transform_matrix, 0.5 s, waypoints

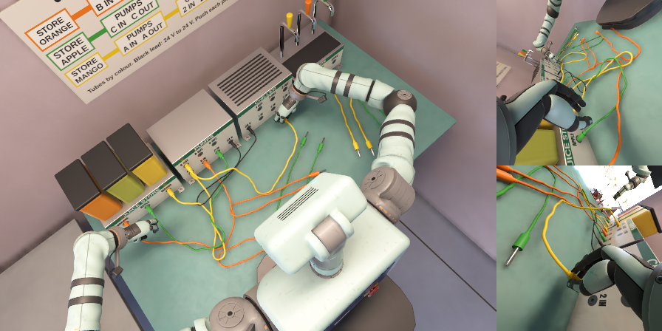R 512 -298 50, 15 1 -99, 0 100 1, 10, tips 13 27 104, 18 49 105, 3 50 105. L 453 302 148, 12 -1 -99, 0 100 -1, 20, tips 12 -23 105, 18 -55 105, 3 -56 105. Base. Camera 47 120 1104, 36 -17 -92, -64 -76 -10
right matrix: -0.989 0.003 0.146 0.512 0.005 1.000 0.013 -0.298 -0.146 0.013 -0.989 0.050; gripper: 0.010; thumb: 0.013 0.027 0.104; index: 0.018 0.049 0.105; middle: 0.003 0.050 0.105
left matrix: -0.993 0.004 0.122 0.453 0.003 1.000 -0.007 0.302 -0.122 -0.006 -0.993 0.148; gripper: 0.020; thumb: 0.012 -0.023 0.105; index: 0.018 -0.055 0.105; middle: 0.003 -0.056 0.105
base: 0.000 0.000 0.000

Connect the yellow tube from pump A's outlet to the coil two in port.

right matrix: -0.989 0.057 0.139 0.518 0.058 0.998 0.002 -0.297 -0.139 0.011 -0.990 0.050; gripper: 0.000; thumb: 0.014 0.045 0.097; index: 0.017 0.037 0.100; middle: 0.004 0.044 0.102
left matrix: -0.993 0.004 0.122 0.453 0.003 1.000 -0.007 0.302 -0.122 -0.006 -0.993 0.147
